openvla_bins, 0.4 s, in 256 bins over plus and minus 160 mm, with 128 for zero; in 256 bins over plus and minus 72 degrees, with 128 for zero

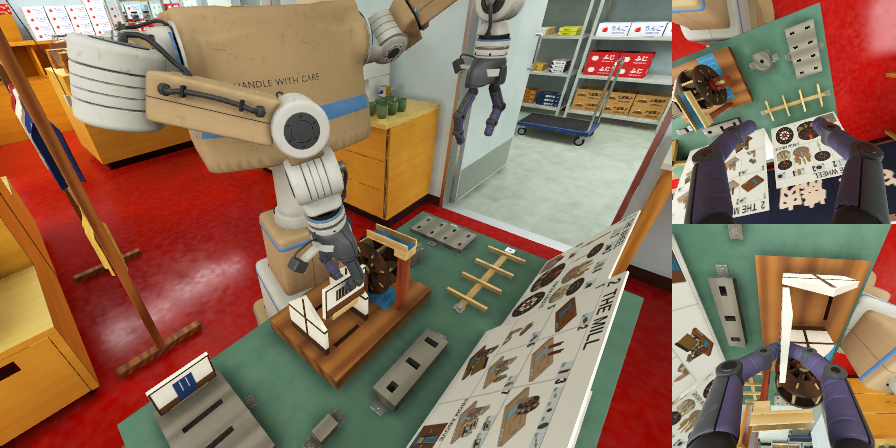R 17 104 600, 20 72 67, -70 -37 61, 2, tips 0 -9 145, 0 9 146. L 296 -193 698, 4 83 55, 87 -30 39, 66, tips 0 42 146, 0 -41 146. Base. Camera 597, -4 -83 -55

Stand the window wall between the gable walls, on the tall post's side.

128 135 132 128 127 129 0 128 128 128 128 128 128 128 128 128 128 128 128 134 128 128 128 128 128 128 128 128 128
